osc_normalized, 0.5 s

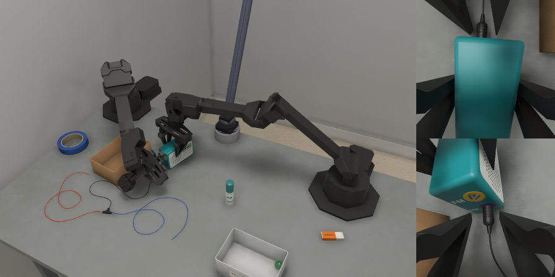R 285 -100 33, -68 -16 -71, 21 89 -40, 32. L 218 -94 51, 12 -2 -99, -21 -98 0, 48. Camera 915 533 903, -63 -43 -65, -54 84 -3

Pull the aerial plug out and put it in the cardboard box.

[-0.031, 0.016, -0.046, 0.014, 0.008, 0.011, 0.23, 0.000, 0.000, 0.000, 0.000, 0.000, 0.000, -0.31]
